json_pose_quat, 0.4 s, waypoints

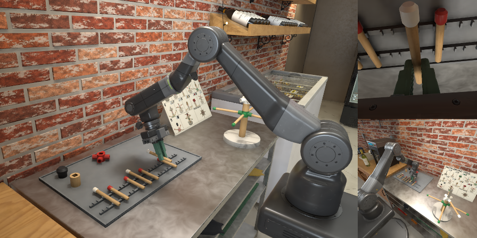R 596 42 68, -42 1 -91, -2 -100 0, 11. Base. Camera 18 759 577, 54 -76 -35, -81 -59 5
{"arm": {"position": [0.596, 0.042, 0.068], "rotation": [0.001, -0.976, 0.008, 0.218], "gripper": 0.011}, "base": [0.000, 0.000, 0.000]}

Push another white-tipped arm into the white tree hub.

{"arm": {"position": [0.578, 0.005, 0.092], "rotation": [0.005, -0.960, 0.201, 0.197], "gripper": 0.000}}
